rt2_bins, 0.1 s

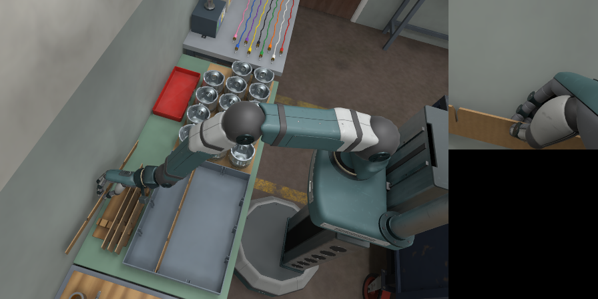R 757 241 135, 43 51 -74, 90 -25 35, 0, tips 16 42 123, 21 54 125, 5 57 125. Base. Camera 390 491 1069, 3 -51 -86, -96 -27 12

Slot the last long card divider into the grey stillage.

0 122 127 134 128 128 128 253 128 128 128 128 128 128 128 128 128 128 128 128
